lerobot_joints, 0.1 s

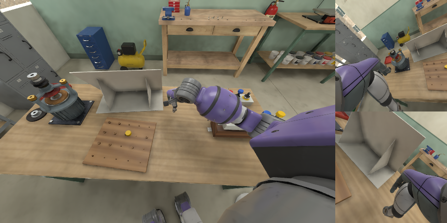R joints 44 44 -33 120 21 -82 48, 482 -206 110, 0 0 -100, 100 -9 0, 26, tips 15 19 124, 15 75 126, 6 44 74, -10 40 66. L joints 81 116 -30 127 106 -69 23, 339 382 429, 0 0 -100, -100 0 0, 96, tips 15 12 123, 21 -106 124, 4 -106 125, -12 -107 122. Torso joints 449. Base. Head -24 53. Camera 146 -30 566, 55 -25 -80, -41 -91 0
{"right_j1.pos": 44.1, "right_j2.pos": 43.7, "right_j3.pos": -33.0, "right_j4.pos": 120.0, "right_j5.pos": 21.5, "right_j6.pos": -82.0, "right_j7.pos": 48.4, "right_grip.pos": 27, "right_thumb_x.pos": 14.8, "right_thumb_y.pos": 18.6, "right_thumb_z.pos": 124.3, "right_index_x.pos": 15.0, "right_index_y.pos": 75.1, "right_index_z.pos": 125.5, "right_middle_x.pos": 6.2, "right_middle_y.pos": 43.5, "right_middle_z.pos": 73.8, "right_ring_x.pos": -10.2, "right_ring_y.pos": 40.4, "right_ring_z.pos": 66.0, "left_j1.pos": 80.6, "left_j2.pos": 116.4, "left_j3.pos": -30.3, "left_j4.pos": 127.5, "left_j5.pos": 105.6, "left_j6.pos": -68.7, "left_j7.pos": 23.2, "left_grip.pos": 100, "left_thumb_x.pos": 15.1, "left_thumb_y.pos": 12.0, "left_thumb_z.pos": 123.1, "left_index_x.pos": 21.1, "left_index_y.pos": -105.7, "left_index_z.pos": 124.2, "left_middle_x.pos": 4.0, "left_middle_y.pos": -106.2, "left_middle_z.pos": 125.3, "left_ring_x.pos": -12.5, "left_ring_y.pos": -106.9, "left_ring_z.pos": 121.5, "t1.pos": 449.3, "forward.pos": 0.0, "left.pos": 0.0, "turn_left.pos": 0.0, "pan.pos": -24.1, "tilt.pos": 53.1}

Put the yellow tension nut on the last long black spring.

{"right_j1.pos": 46.5, "right_j2.pos": 36.9, "right_j3.pos": -38.2, "right_j4.pos": 119.4, "right_j5.pos": 17.3, "right_j6.pos": -84.3, "right_j7.pos": 47.6, "right_grip.pos": 27, "right_thumb_x.pos": 14.7, "right_thumb_y.pos": 18.8, "right_thumb_z.pos": 124.3, "right_index_x.pos": 14.9, "right_index_y.pos": 75.3, "right_index_z.pos": 125.5, "right_middle_x.pos": 6.2, "right_middle_y.pos": 43.6, "right_middle_z.pos": 74.0, "right_ring_x.pos": -10.2, "right_ring_y.pos": 40.4, "right_ring_z.pos": 66.1, "left_j1.pos": 80.7, "left_j2.pos": 116.4, "left_j3.pos": -30.4, "left_j4.pos": 127.5, "left_j5.pos": 105.7, "left_j6.pos": -68.7, "left_j7.pos": 23.2, "left_grip.pos": 100, "left_thumb_x.pos": 15.1, "left_thumb_y.pos": 12.0, "left_thumb_z.pos": 123.1, "left_index_x.pos": 21.1, "left_index_y.pos": -105.7, "left_index_z.pos": 124.2, "left_middle_x.pos": 4.0, "left_middle_y.pos": -106.2, "left_middle_z.pos": 125.3, "left_ring_x.pos": -12.5, "left_ring_y.pos": -106.9, "left_ring_z.pos": 121.5, "t1.pos": 449.3, "forward.pos": -0.1, "left.pos": -0.1, "turn_left.pos": 0.0, "pan.pos": -24.2, "tilt.pos": 53.1}
